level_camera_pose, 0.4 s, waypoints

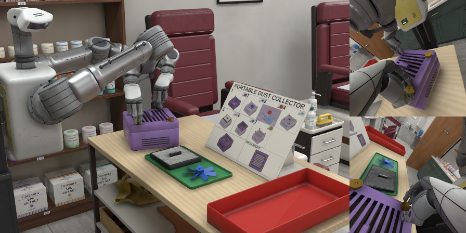R -159 535 1620, 1 100 0, 11 0 -99, 26, tips 15 30 134, 26 72 135, 7 72 136, -11 43 71. L -73 537 1833, -1 100 1, 28 -1 96, 17, tips 16 -33 134, 26 -67 135, 6 -66 135, -11 -46 60. Base. Camera 669, 0 31 95, 100 1 0
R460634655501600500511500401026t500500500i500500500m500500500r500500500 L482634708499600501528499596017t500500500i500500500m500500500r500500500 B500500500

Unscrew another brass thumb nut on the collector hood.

R460634655500600500462500408005t501506500i499498500m500493500 L481634709500600500477500597003t500497499i500502499m500502499r500499500
